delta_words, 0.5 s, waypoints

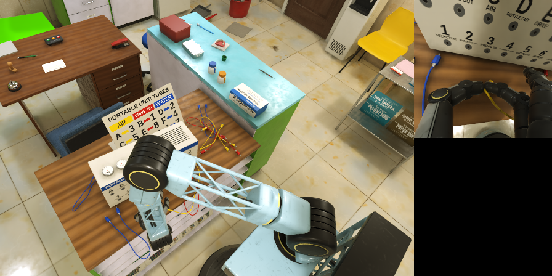R -169 1254 495, -32 65 69, 81 -20 55, 0, tips 0 -9 158, 30 94 177, 0 10 162, -30 94 176. Base. Camera 1303, 8 80 59, 100 -9 0

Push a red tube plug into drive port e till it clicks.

R right 16 down 30 near 23 tipaway 4 ccw 1t500507496i500501500m500484490r500500500 B500500500
